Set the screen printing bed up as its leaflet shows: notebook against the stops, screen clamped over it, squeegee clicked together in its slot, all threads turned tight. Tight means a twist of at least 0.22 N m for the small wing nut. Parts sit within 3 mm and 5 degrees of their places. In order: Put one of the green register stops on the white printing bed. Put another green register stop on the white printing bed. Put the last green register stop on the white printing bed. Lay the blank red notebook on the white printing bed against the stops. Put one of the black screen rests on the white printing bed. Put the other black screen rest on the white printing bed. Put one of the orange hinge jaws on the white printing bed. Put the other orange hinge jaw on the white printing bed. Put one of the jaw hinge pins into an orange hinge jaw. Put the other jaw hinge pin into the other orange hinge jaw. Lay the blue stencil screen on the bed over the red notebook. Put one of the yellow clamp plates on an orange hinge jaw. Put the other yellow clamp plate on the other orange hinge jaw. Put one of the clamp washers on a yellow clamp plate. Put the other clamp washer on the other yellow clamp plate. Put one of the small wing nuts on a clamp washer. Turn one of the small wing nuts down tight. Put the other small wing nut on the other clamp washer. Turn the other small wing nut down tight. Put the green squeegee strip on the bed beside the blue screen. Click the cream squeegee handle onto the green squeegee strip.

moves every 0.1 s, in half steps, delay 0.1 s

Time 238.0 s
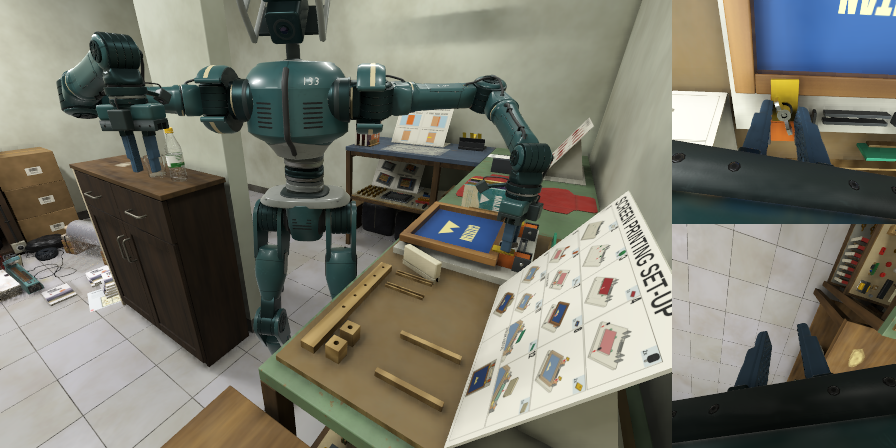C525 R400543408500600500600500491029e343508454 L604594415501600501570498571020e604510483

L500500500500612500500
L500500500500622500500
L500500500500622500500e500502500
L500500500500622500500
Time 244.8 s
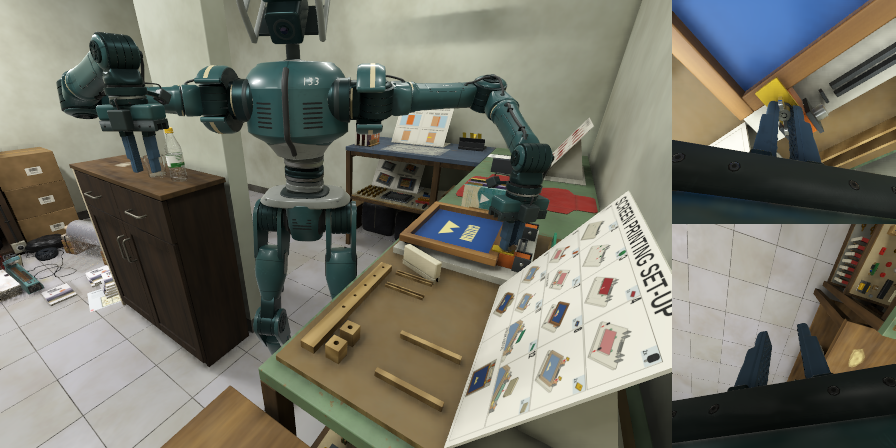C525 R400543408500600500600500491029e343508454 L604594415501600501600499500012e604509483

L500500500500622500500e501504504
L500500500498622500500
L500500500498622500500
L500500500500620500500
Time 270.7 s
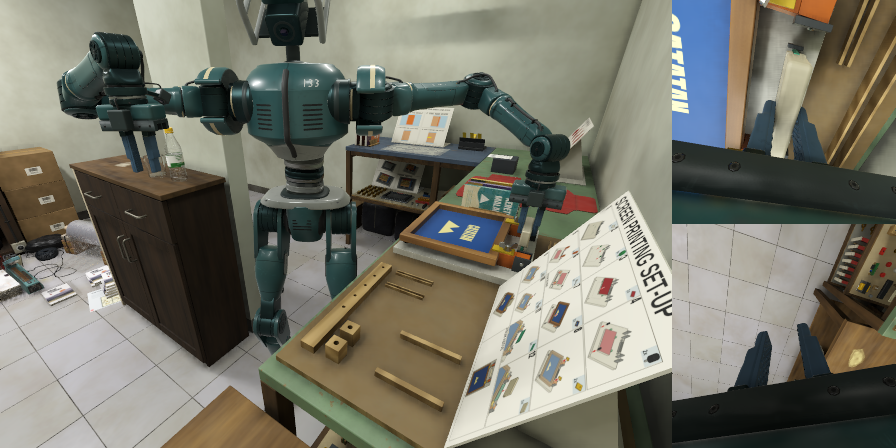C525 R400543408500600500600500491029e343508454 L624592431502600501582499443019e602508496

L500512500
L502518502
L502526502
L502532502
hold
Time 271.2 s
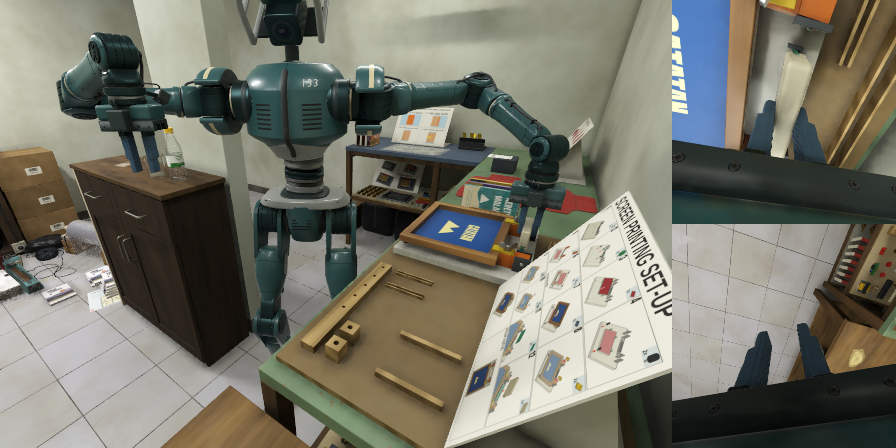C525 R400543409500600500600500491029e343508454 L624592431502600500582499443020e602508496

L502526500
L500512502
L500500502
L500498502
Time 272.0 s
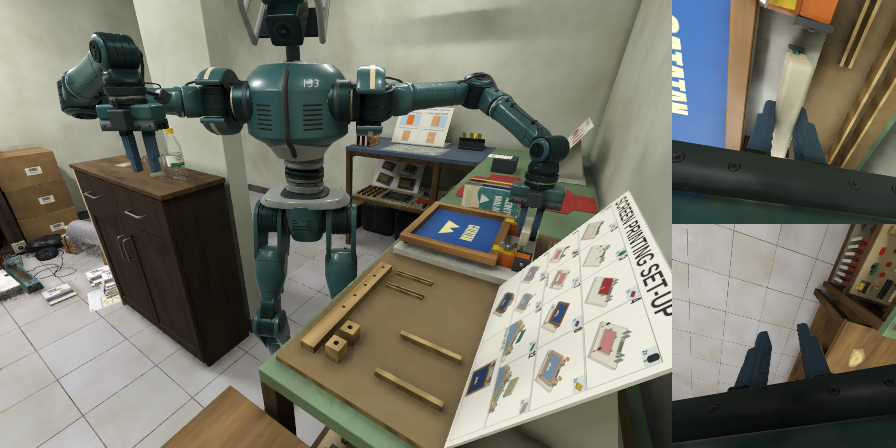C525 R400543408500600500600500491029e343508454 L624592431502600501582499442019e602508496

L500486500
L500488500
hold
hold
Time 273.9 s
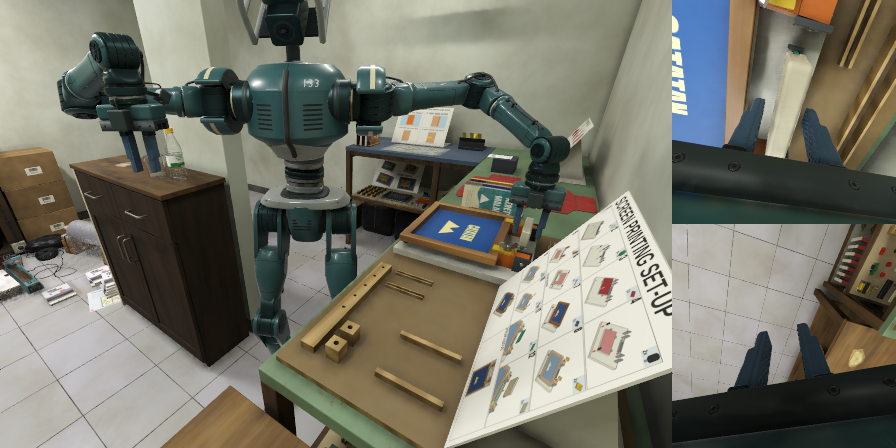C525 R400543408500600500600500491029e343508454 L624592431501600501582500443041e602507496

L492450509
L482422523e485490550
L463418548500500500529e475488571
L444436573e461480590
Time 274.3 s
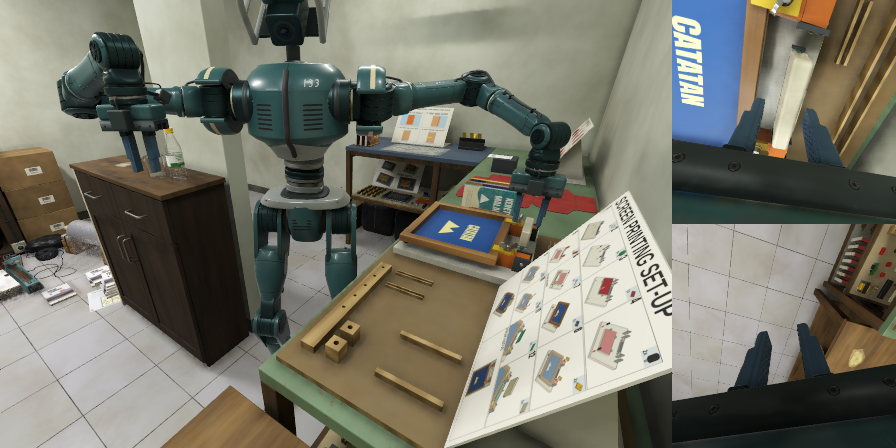C525 R400543408500600500600500491029e343508454 L622582433502600501582499443041e600506501

L436458582e453478591
L444470573e453482579
L460482552e466494551
L482492523e483494525
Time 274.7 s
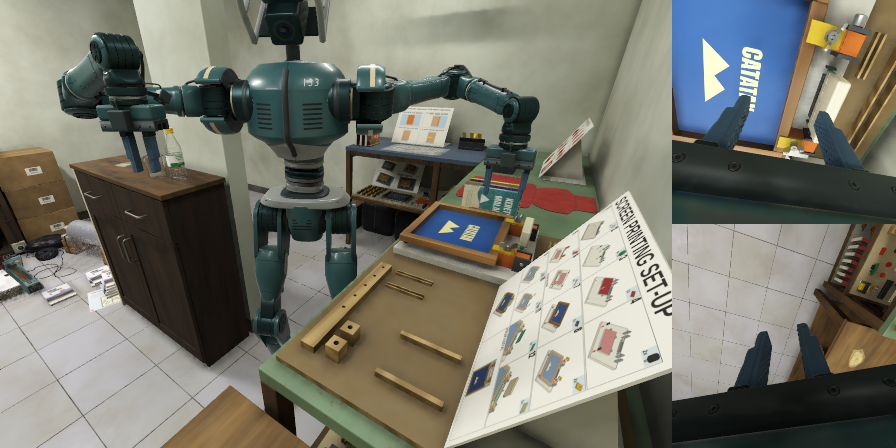C525 R400543408500600500600500491029e343508455 L610571449502600501582499443070e591502519

L495500505e498500502
Le500498500
hold
hold
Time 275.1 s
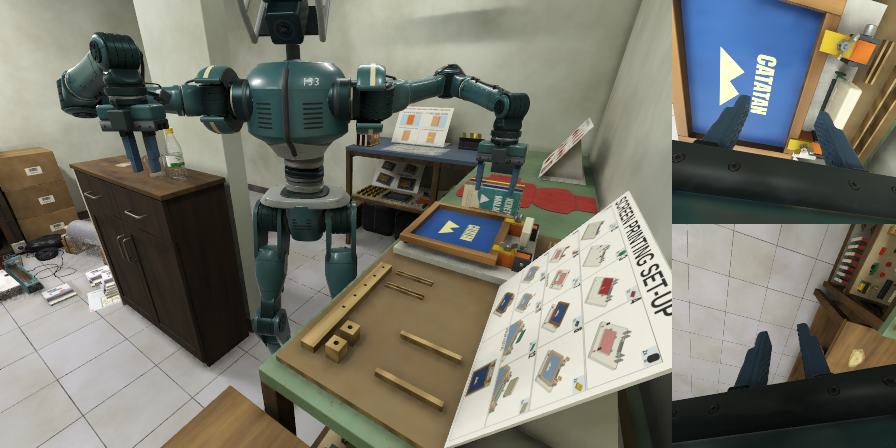C525 R400543408500600500600500491029e343508455 L608570451502600501582499443070e589501522

hold
hold
hold
hold
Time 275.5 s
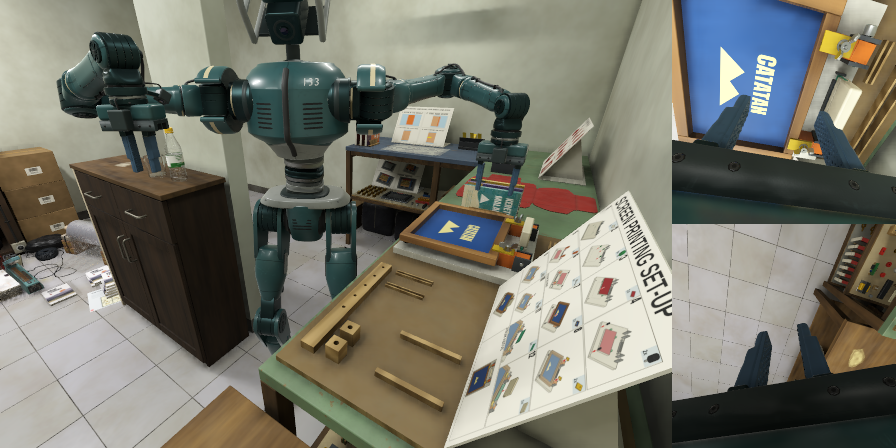C525 R400543408500600500600500491029e343508455 L608570451502600501582499443070e589501522

hold
hold
hold
hold
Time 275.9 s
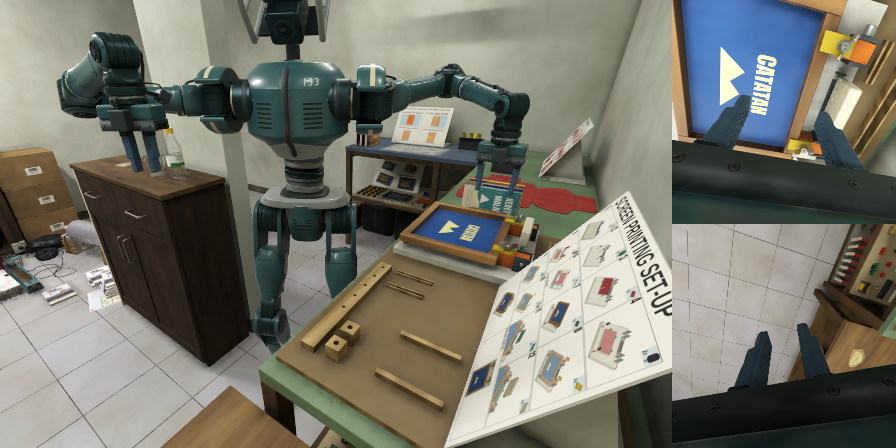C525 R400543408500600500600500491029e343508455 L608570451502600501582499443070e589501522

done
